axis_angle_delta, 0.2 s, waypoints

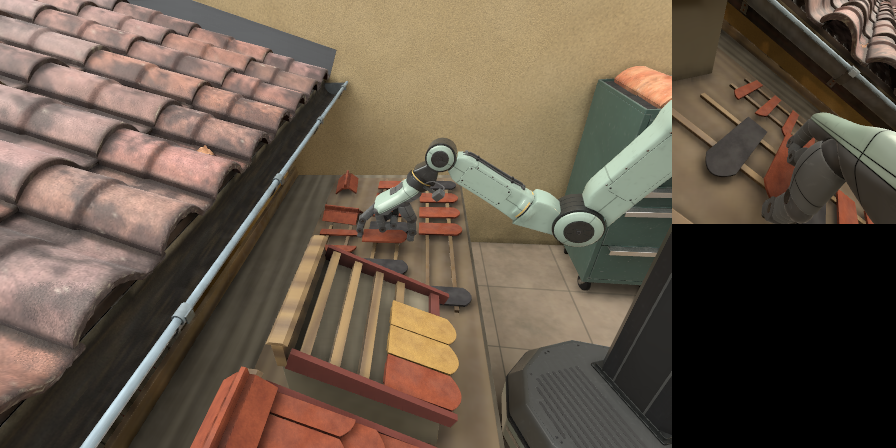R 616 -298 865, -1 0 -100, 94 -33 -1, 72, tips 19 7 149, 27 50 76, 6 146 146, -13 45 71. Base. Camera 862 491 1468, -10 -83 -55, -98 18 -10

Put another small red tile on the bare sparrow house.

position: 0.0 0.0 0.9; rotation: 0.46 0.84 0.28 0.2; gripper: 5.7; thumb: 0.0 0.7 0.0; index: 0.0 0.0 0.0; middle: 0.0 -0.6 0.2; ring: 0.0 0.0 0.0
